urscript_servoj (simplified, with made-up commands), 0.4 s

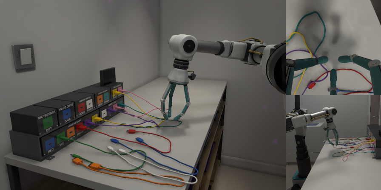R joints 98 83 -82 123 -89 88 102, 435 -320 68, 16 5 -99, -46 89 -3, 27, tips 0 -20 199, 17 10 199, -17 10 200. Torso joints 245. Base. Camera 199 548 393, 37 -89 -25, -93 -38 -1
servoj([1.7129, 1.4515, -1.4334, 2.1410, -1.5593, 1.5389, 1.7788])
rq_move(216)
set_thumb([0.000, -0.020, 0.199])
set_index([0.017, 0.010, 0.199])
set_middle([-0.017, 0.010, 0.200])
set_torso([0.245])
set_base([0.000, 0.000, 0.0000])

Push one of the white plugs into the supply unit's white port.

servoj([1.7623, 1.1054, -1.4698, 2.1531, -1.7004, 1.5866, 2.4365])
set_middle([-0.017, 0.010, 0.199])
set_base([0.000, 0.000, -0.0002])
